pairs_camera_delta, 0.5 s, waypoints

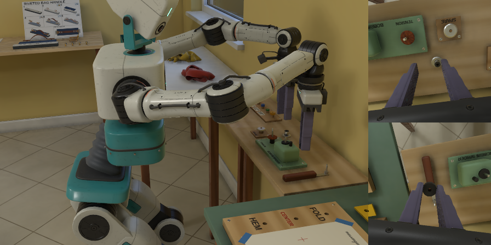R 339 59 1233, 2 92 38, 12 -38 92, 25. L 341 -32 1492, 3 92 38, -21 -37 91, 46. Base. Camera 648, -3 -92 -38

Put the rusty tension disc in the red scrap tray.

R: position x=+0 y=+0 z=+0 rotation rx=+0.3 ry=+0.0 rz=+0.2 grip=-25 | L: position x=-46 y=+40 z=-40 rotation rx=+0.0 ry=+0.0 rz=+0.1 | base forward=+0 left=+0 turn_left=+0.0
